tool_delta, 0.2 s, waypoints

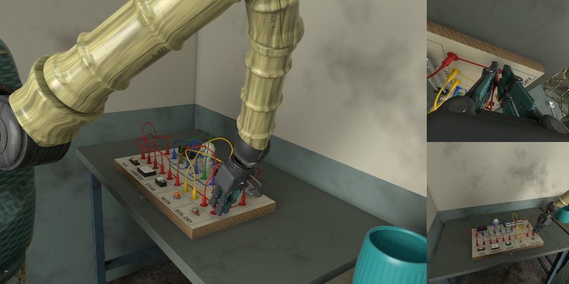R 44 495 916, -27 90 34, -78 0 -62, 11. Base. Camera 566, 2 33 95, 100 -5 0

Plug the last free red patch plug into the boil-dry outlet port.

R499500499499503500489 B500500500
